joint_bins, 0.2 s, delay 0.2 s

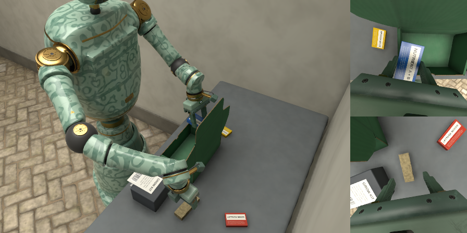R joints 78 35 -85 55 117 -85 -38, 598 -283 879, 3 21 -98, 99 -17 -1, 74. L joints 43 8 -43 99 81 -140 89, 480 56 910, 20 -5 -98, -24 -97 0, 54. Torso joints 353. Base. Camera 855 -723 1744, -39 62 -68, 86 51 -3

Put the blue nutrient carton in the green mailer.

128 128 128 129 128 128 129 171 137 108 123 100 112 141 138 119 128 128 128 128
